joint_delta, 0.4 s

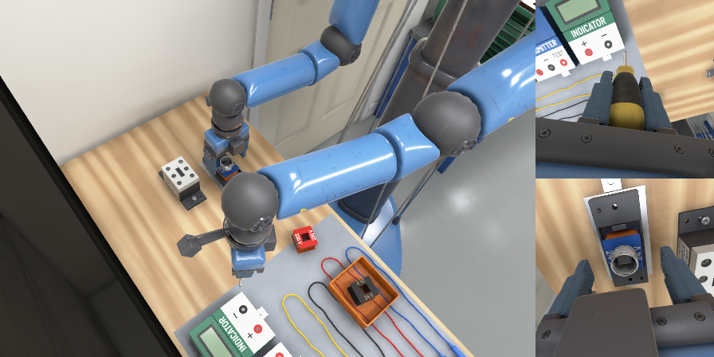R joints 17 -4 102 0 -98 -92, 395 -314 73, 0 0 -100, 96 -27 0, 82. L joints -29 53 41 0 -94 162, 631 -92 227, 0 0 -100, -73 -68 0, 30. Torso joints 840. Base. Camera 849 37 911, -48 -24 -85, -57 81 9

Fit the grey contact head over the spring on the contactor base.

R530587441500471470500 L500503494500503500471 B500500500
